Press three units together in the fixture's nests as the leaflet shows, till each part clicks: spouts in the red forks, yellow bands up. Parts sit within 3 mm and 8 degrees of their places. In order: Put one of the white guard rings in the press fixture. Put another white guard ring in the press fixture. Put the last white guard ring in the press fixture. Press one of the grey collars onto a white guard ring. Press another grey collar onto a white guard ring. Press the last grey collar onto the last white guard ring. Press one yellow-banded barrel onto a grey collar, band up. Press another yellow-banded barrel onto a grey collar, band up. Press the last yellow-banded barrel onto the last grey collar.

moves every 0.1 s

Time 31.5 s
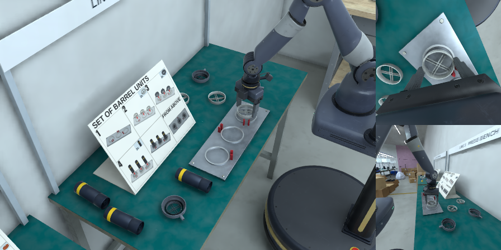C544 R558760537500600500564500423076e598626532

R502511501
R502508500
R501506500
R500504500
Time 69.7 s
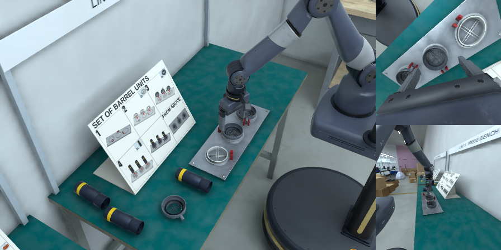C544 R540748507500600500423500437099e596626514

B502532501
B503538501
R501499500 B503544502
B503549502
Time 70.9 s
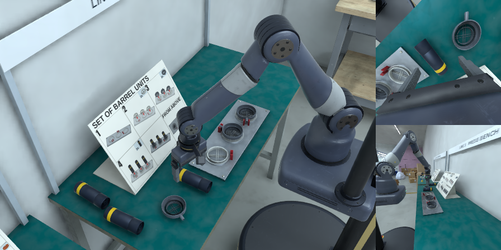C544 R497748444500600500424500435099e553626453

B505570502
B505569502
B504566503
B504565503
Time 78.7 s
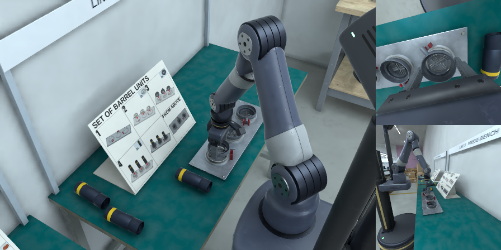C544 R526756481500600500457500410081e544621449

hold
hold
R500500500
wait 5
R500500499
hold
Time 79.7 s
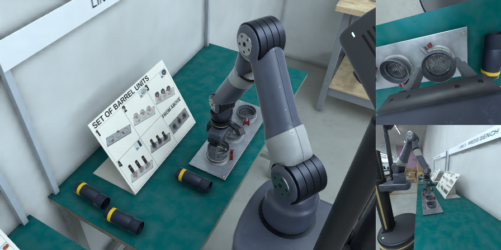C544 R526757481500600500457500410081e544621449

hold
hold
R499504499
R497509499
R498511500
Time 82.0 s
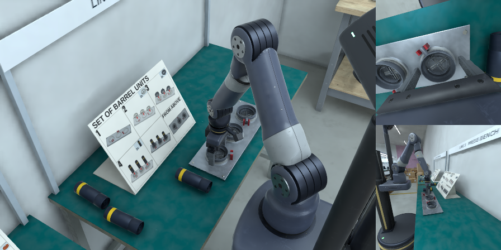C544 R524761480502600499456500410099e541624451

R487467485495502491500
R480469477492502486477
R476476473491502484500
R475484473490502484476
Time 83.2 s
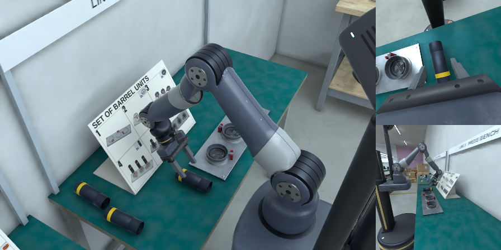C544 R499752453550582471450500414062e512637441

R501501500
hold
hold
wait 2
R501509500
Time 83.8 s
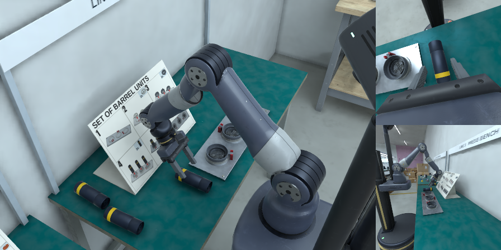C544 R499753453550582471450500414062e512637441

R501518500500501500500
R501524500
R501525500
R501522500
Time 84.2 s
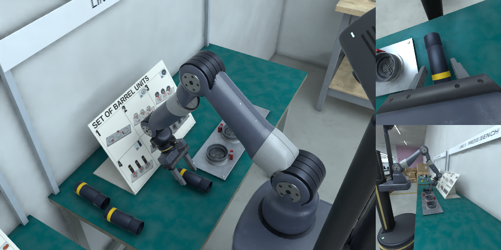C544 R499762453550582470449500414062e508643444

R501515500
R501507500
hold
hold
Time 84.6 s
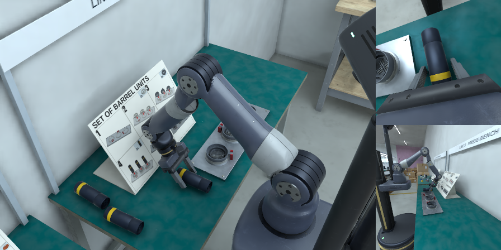C544 R499767453550582470449500414062e507646446

R501499500501500500470
hold
hold
hold
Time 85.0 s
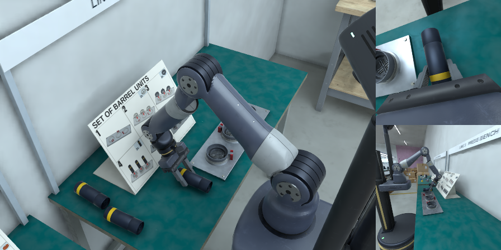C544 R499766453550582471449501414045e507646445

hold
hold
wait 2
R501486501500500503500
R503473504500499507500
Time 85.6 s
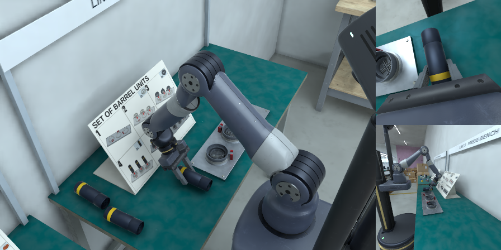C544 R499763454547583471449499414044e508644445

R507468509501498512500
R510468514501497516500
R512472517502496518500
R514477518503496518500
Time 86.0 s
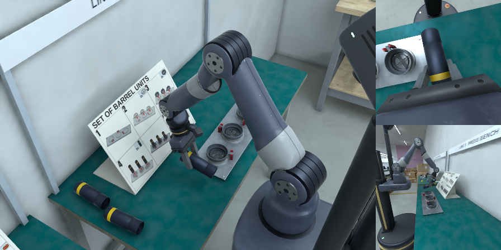C544 R503751459529592474454490412044e523628442

R515482519503496517500
R515484520503496518500
R514486520504496518500
R515487520504495518500
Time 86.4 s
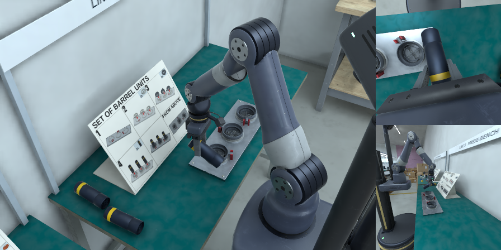C544 R509743469501598480465482408044e538618441

R515489520504495518500
R514491520505496517500
R515491520505496517500
R515491520505496518500
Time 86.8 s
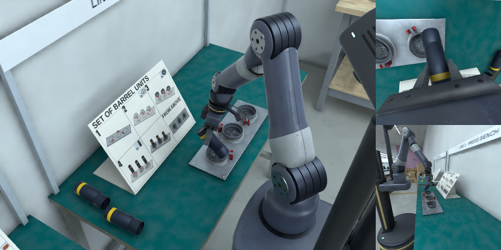C544 R515739478475596486476480405044e550615441

R515492521506496518500
R515493520506496517500
R516494521507496517500
R517494522507495517500
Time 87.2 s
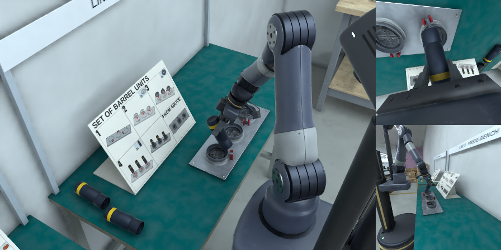C544 R521737486454588492485483403044e560615445

R517494522507496517500
R518494523507496517500
R519495524508497517500
R521496526508497517500
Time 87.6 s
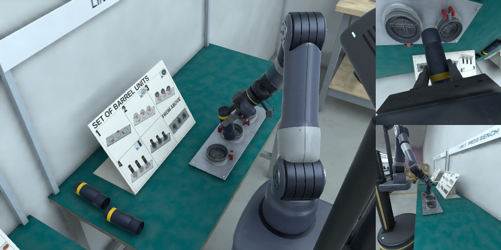C544 R530734498430572498495492400044e570619453

R522498526507497516500
R523500527507498515500
R516505519505499510500
R509510510
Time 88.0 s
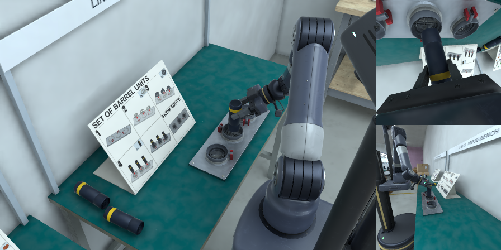C544 R538736508418557501498500400044e580628463

R503508503501500501500
R501504500
hold
hold
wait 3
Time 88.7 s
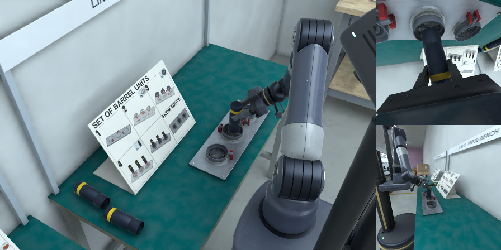C544 R539737509418557502498500400044e581631465

R497503500
R495506500
R496507500
R499507500
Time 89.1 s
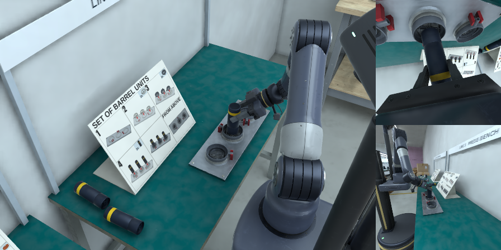C544 R537740509418557501498500400044e580632467

R500507500
R500507500
R500508499
R500508499
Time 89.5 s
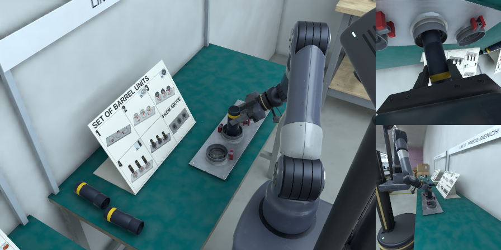C544 R537743509418557502498500400044e580634469

R500506499
R500508499
hold
hold
hold
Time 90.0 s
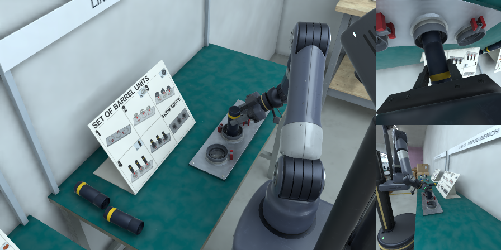C544 R537744509417556501498500400044e581635470

R499504499
R499501499500500499518
R499500499
hold
hold
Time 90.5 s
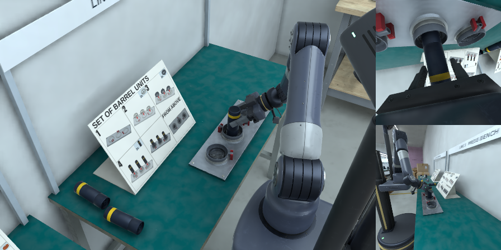C544 R537744509418557501498500400062e580635469

hold
hold
R500487500
R500472500
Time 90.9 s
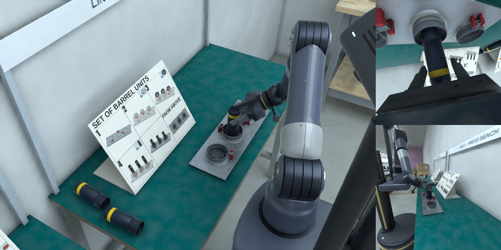C544 R537740509418557502498500400062e580634468

R500459499
R498454496500500499500
R484466484499500496500
R469485471497500493500
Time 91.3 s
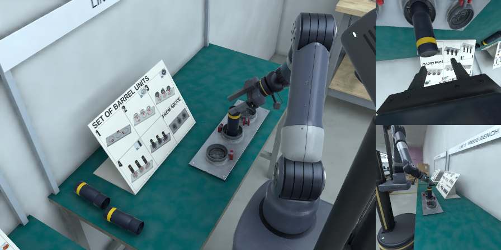C544 R533724505420560501498499400062e577622456

R461495464495501490500
R461500463495502488500
R462502462495502486500
R463502463494502485500
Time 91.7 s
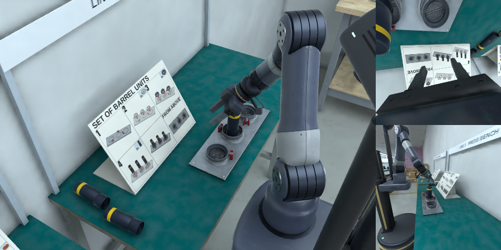C544 R516725488434575498494492401062e565613442

R464502464493502484500
R464503464494502484500
R465504465494503484500
R466504465494504483500
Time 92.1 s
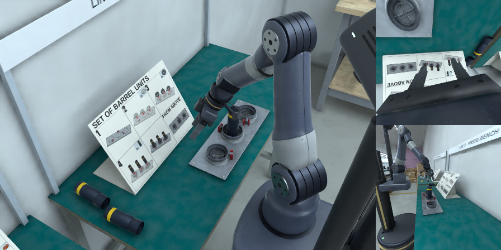C544 R500726472455589492487485402062e555609430

R467503467494504483500
R468504467494504483500
R469505467494504483500
R469505467495504483500
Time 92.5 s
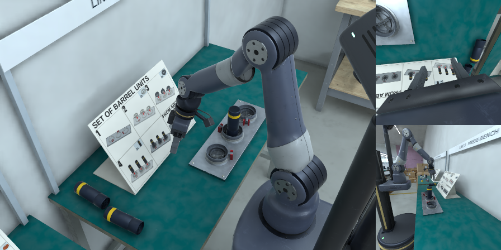C544 R486729457480597487478483404062e544610426

R470505468495504482500
R469505468495504482500
R468506467496504483500
R468507466496504483500
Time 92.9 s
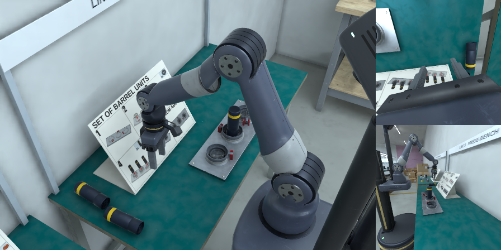C544 R472731443506598482468485407062e528616424

R467508465496504482500
R467509465497504482500
R466510464497503483500
R465513464497503484500
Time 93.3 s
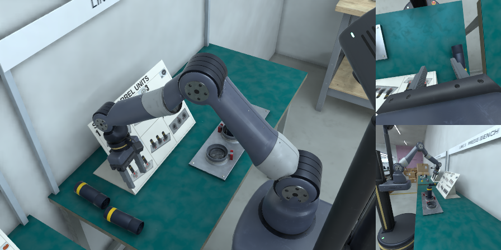C544 R457735427532592478460492409062e508630421

R466517465498503485500
R469520468498503486500
R475525474498502488500
R482529481499502491500
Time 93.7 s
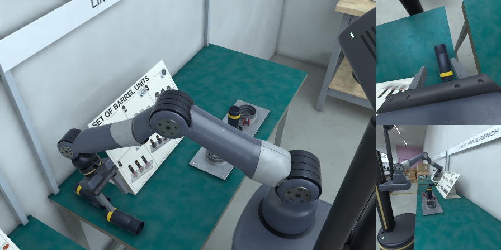C544 R444746414549583475456499410062e490653416

R492524491499501496500
R498516497
R501508501500500500500
R501503501
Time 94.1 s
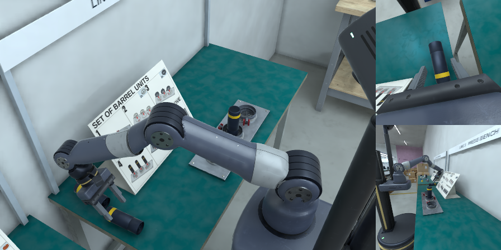C544 R443752412552582474455500411062e486662416

hold
R501500500
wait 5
R502499501
hold
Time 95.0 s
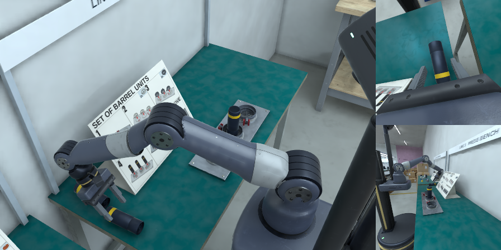C544 R443752412552582474455500411062e486662416

hold
hold
R501508501500501500500
R501517501
R502524502
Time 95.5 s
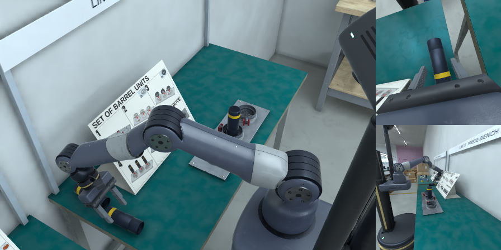C544 R443756413552582474454500411062e485665416

R502525501500501501500
R501522501
R501514501
R501507501
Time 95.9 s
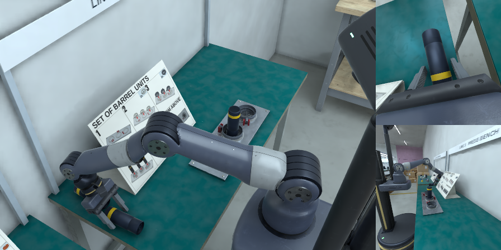C544 R443766413551582473453500412062e483671417

hold
hold
R502499500500500500470
hold
R501499500
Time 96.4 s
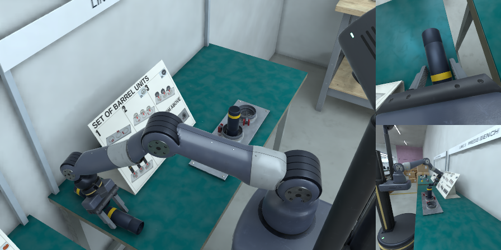C544 R443766413551582473453500412057e483671417

hold
hold
hold
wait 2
R503487502500499502500
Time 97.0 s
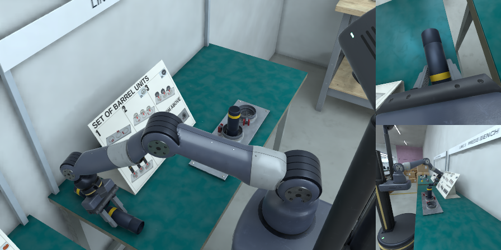C544 R443766413551582473453500412044e483671417

R507474505500499505500
R514466512501499510500
R523464519501498514500
R529468524501497516500
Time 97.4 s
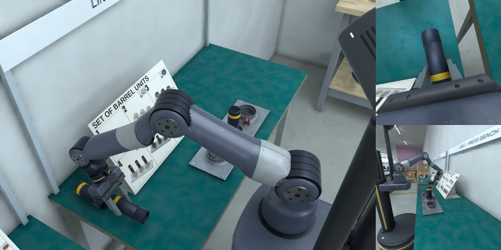C544 R449754418539588475456494411044e492650419

R531474526502496517500
R530481525502496517500
R530484524503496517500
R530487525503497517500
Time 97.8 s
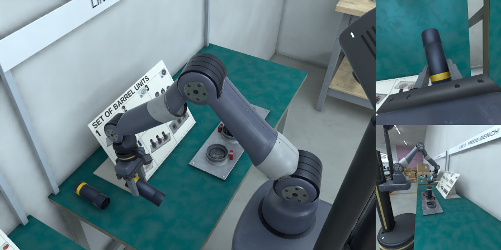C544 R461745429516597479464486408044e510629422

R530488524503496518500
R528490524504496518500
R528491523504496517500
R527492523504496516500
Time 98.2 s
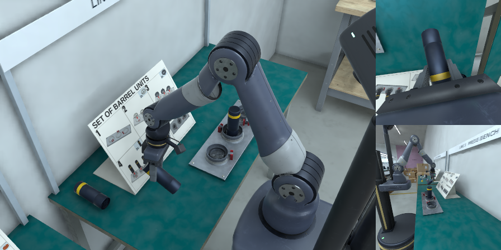C544 R474741440490598484474482405044e527617424

R527492523504497517500
R528493523505497517500
R528493523505496517500
R527494522505496516500
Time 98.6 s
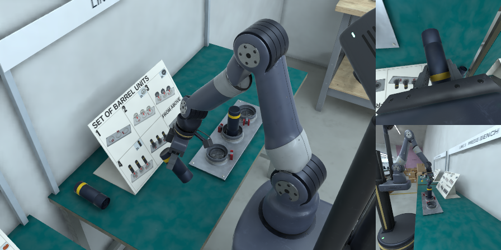C544 R485737450465593489483482403044e541612427

R527495522506497515500
R527496522506497515500
R528495523506496515500
R530495525506496516500
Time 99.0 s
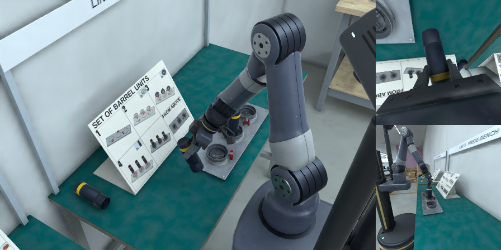C544 R497735460444583494491487401044e550611432

R532496527507497517500
R535496529507497517500
R538497529507497516500
R537499528506498514500
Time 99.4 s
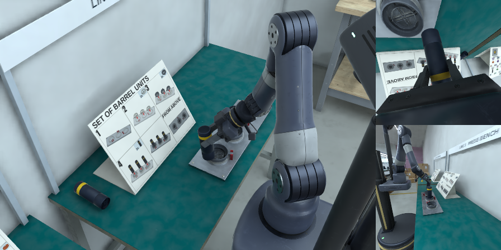C544 R512733473425566498498495400044e562615446

R533502526505499511500
R521506516503499506500
R510509507502500503500
R503508502
